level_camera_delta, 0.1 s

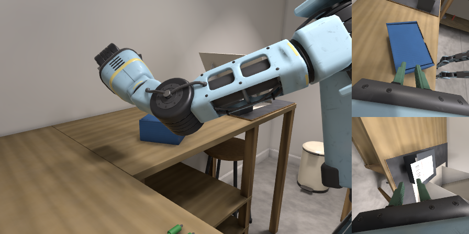R 387 252 1136, -45 74 50, -50 -67 54, 32. L -92 216 854, 44 74 50, 74 1 -67, 24. Base. Camera 359, 0 30 96, 100 0 0

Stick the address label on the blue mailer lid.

R495503503 L500500500500500500500 B500500500
